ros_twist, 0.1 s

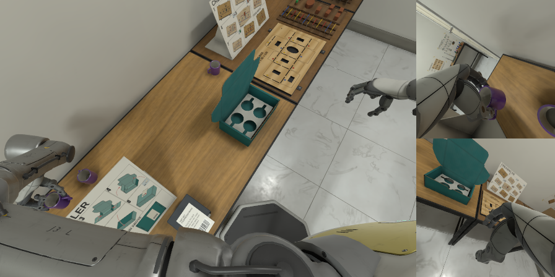R 488 -300 933, 0 0 -100, 87 49 0, 66, tips 12 10 134, 25 92 136, 6 92 136, -11 43 71. L 325 819 877, -27 -17 -95, 54 -84 0, 48, tips 13 -19 134, 26 -83 135, 6 -83 135, -11 -47 60. Base. Camera 171 275 1548, 41 -2 -91, -14 -99 -4

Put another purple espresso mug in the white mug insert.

right_twist: {linear: {x: 0.000, y: 0.000, z: 0.000}, angular: {x: 0.00, y: 0.00, z: 0.00}}
right_gripper: {position: 0.066}
right_thumb: {thumb_x: 0.000, thumb_y: 0.000, thumb_z: 0.000}
right_index: {index_x: 0.000, index_y: 0.000, index_z: 0.000}
right_middle: {middle_x: 0.000, middle_y: 0.000, middle_z: 0.000}
right_ring: {ring_x: 0.000, ring_y: 0.000, ring_z: 0.000}
left_twist: {linear: {x: 0.168, y: -0.184, z: -0.002}, angular: {x: 0.00, y: -0.01, z: -0.54}}
left_gripper: {position: 0.033}
left_thumb: {thumb_x: 0.000, thumb_y: 0.000, thumb_z: 0.000}
left_index: {index_x: 0.000, index_y: 0.000, index_z: 0.000}
left_middle: {middle_x: 0.000, middle_y: 0.000, middle_z: 0.000}
left_ring: {ring_x: 0.000, ring_y: 0.000, ring_z: 0.000}
cmd_vel: {linear: {x: 0.000, y: 0.000}, angular: {z: 0.00}}
